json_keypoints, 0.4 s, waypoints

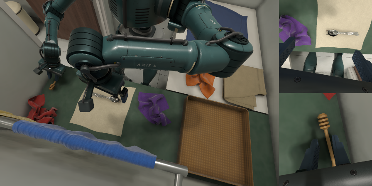R 454 -332 849, 37 -28 -89, 13 -93 35, 26. L 472 93 1127, 0 0 -100, 0 -100 0, 110. Base. Camera 577 235 1530, -34 -11 -93, -41 91 5
{"right": {"points": [409.7, -297.8, 955.0, 450.6, -310.9, 840.6, 456.7, -353.1, 856.7]}, "left": {"points": [471.6, 92.8, 1246.8, 471.6, 27.8, 1126.8, 471.7, 157.8, 1126.8]}, "base": [0.0, 0.0, 0.000]}

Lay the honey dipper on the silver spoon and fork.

{"right": {"points": [420.1, -314.5, 927.0, 460.9, -329.9, 812.9, 465.4, -372.2, 829.3]}, "base": [-0.2, -0.1, 0.000]}
